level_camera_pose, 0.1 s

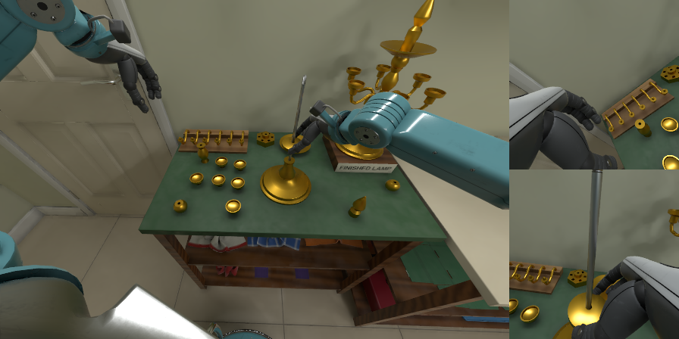R 106 315 404, -57 81 16, 27 0 96, 32, tips 14 15 124, 14 79 125, 6 45 63. L -247 204 422, 7 100 1, 3 0 -100, 50, tips 15 -14 124, 24 -79 125, 7 -79 125. Base. Camera 489, 0 72 69, 100 0 0
R526579351443581516527500596032t500500500i500500500m500500500 L438551356507600501503500400050t500500500i500500500m500500500 B500500500

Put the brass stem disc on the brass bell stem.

R527587351443581516527500596017t504535490i505464489 L438551355507600501503500400050i499500500
